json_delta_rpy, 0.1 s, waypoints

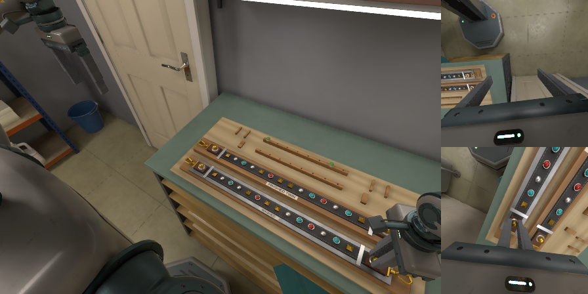R 415 -503 60, 0 0 -100, 97 25 0, 16. L 402 397 334, 0 0 -100, 0 100 0, 128. Base. Camera 118 -285 666, 54 39 -74, 51 -86 -8

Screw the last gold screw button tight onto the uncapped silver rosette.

{"right": {"position": {"x": -0.5, "y": -1.8, "z": -0.8}, "rotation": {"roll": 0.0, "pitch": 0.0, "yaw": -49.5}, "grip": 0.00}, "left": {"position": {"x": -0.6, "y": -0.7, "z": 0.3}, "rotation": {"roll": 0.0, "pitch": -0.1, "yaw": 0.0}}, "base": {"forward": -0.2, "left": -0.2, "turn_left": 0.0}}
